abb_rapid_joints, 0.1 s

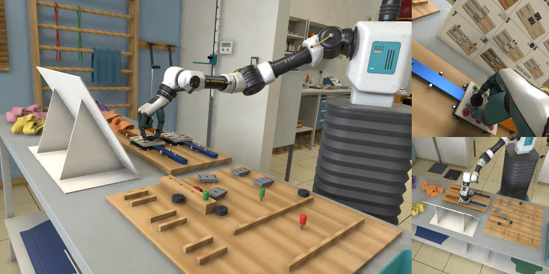R joints 24 56 59 47 -56 6, 455 -705 60, 0 0 -100, 87 -50 0, 16, tips 16 26 124, 15 69 125, 6 45 69, -10 42 62, -22 40 56. Torso joints 332. Base. Camera 1320 -193 315, -91 -33 -24, -36 93 7
MoveAbsJ [24.2,56.0,59.0,46.9,-55.8,5.5], vmax, fine, tool0;
g_MoveTo 15.7;
Set_thumb [16.4,26.3,124.4];
Set_index [15.1,69.1,125.3];
Set_middle [6.4,44.9,69.3];
Set_ring [-10.1,41.5,62.3];
Set_little [-21.7,40.2,56.1];
Set_torso [331.6];
Set_base [0.0,0.0,0.0];

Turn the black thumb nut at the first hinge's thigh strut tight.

g_MoveTo 12.0;
Set_thumb [1.4,30.3,124.4];
Set_index [28.1,66.1,125.3];
Set_middle [6.4,44.8,69.4];
Set_ring [-10.2,41.5,62.6];
Set_little [-20.9,40.3,55.2];
Set_base [0.0,0.1,0.0];
